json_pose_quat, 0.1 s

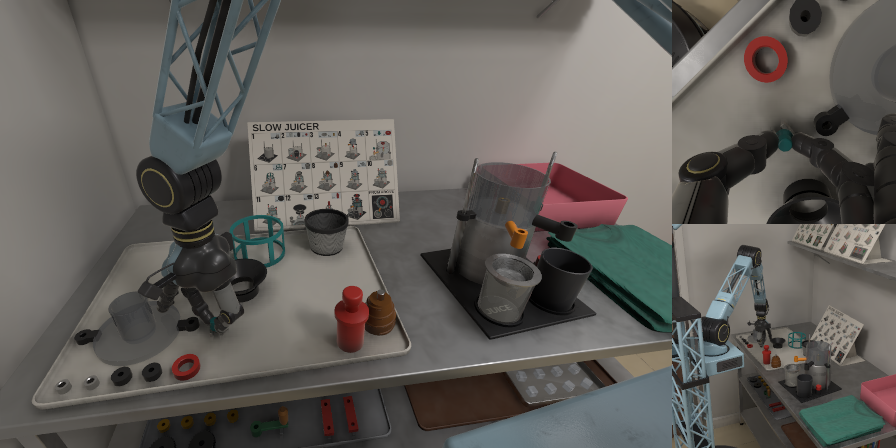R 565 419 36, 0 0 -100, 74 67 0, 12, tips 0 -17 175, 30 107 171, 0 17 178, -30 103 172. Camera 83 333 500, 83 -24 -51, -28 -96 1
{"arm": {"position": [0.565, 0.419, 0.036], "rotation": [0.001, 0.404, 0.915, 0.001], "gripper": 0.012, "thumb": [0.000, -0.017, 0.175], "index": [0.030, 0.107, 0.171], "middle": [0.000, 0.017, 0.178], "ring": [-0.030, 0.103, 0.172]}}

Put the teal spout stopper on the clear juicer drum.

{"arm": {"position": [0.565, 0.417, 0.051], "rotation": [0.001, 0.404, 0.915, 0.000], "gripper": 0.000, "thumb": [0.000, -0.009, 0.172], "index": [0.030, 0.109, 0.170], "middle": [0.000, -0.001, 0.171], "ring": [-0.030, 0.096, 0.175]}}
